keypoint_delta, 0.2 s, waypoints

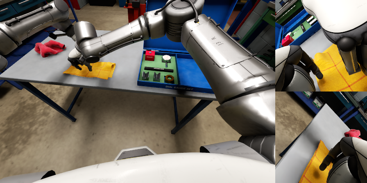R -299 402 448, 3 99 17, -98 0 19, 28, tips 14 20 134, 16 81 135, 7 47 80, -11 43 71. L -281 402 541, 0 100 0, -98 0 19, 28, tips 14 -20 134, 16 -81 136, 7 -47 80, -11 -43 71. Base. Head -8 54. Camera 1271, 0 81 59, 100 0 0

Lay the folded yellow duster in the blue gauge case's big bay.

R501506501495500501504500499t500501500i500499500m500500500r500500500 L499506501496501499505501499t500500500m500500499r500500499 B500500500 E499499
